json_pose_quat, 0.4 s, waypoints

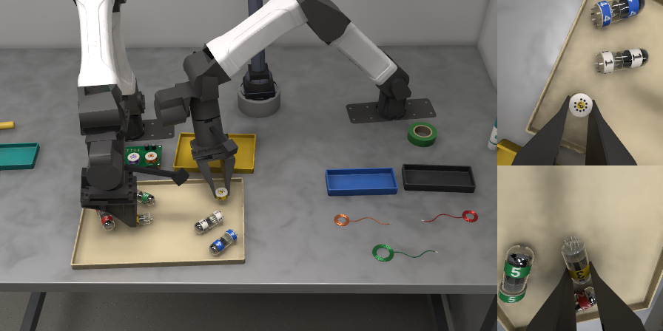R 340 -281 20, 15 -15 -98, 99 7 14, 21. L 298 -107 31, 41 8 -91, 16 -99 -1, 24. Camera 1167 -111 955, -71 5 -70, 9 100 -2
{"right": {"position": [0.340, -0.281, 0.020], "rotation": [0.105, 0.683, 0.722, -0.004], "gripper": 0.021}, "left": {"position": [0.298, -0.107, 0.031], "rotation": [0.021, -0.974, -0.080, -0.211], "gripper": 0.024}}

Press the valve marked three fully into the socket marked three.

{"right": {"gripper": 0.011}, "left": {"position": [0.291, -0.112, 0.072], "rotation": [-0.032, -0.953, -0.281, -0.110], "gripper": 0.014}}
